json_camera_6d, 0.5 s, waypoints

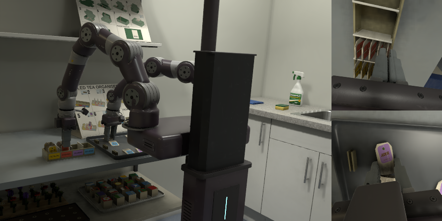R -288 139 1640, -17 95 26, 64 -10 76, 29. L -424 141 1362, -9 97 24, 58 24 -78, 7. Base. Camera 475, 5 -98 -18
{"right": {"position": [-0.288, 0.139, 1.640], "rotation": [-0.749, -0.294, 0.593, 0.641, -0.096, 0.762], "gripper": 0.029}, "left": {"position": [-0.424, 0.141, 1.362], "rotation": [0.812, -0.065, 0.580, 0.576, 0.244, -0.780], "gripper": 0.007}, "base": [0.000, 0.000, 0.000]}

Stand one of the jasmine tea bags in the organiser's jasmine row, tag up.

{"right": {"position": [-0.317, 0.074, 1.600], "rotation": [-0.932, -0.355, 0.078, 0.079, 0.011, 0.997], "gripper": 0.027}, "left": {"position": [-0.421, 0.082, 1.364], "rotation": [0.575, -0.259, 0.776, 0.818, 0.201, -0.539], "gripper": 0.043}, "base": [0.000, 0.000, 0.000]}
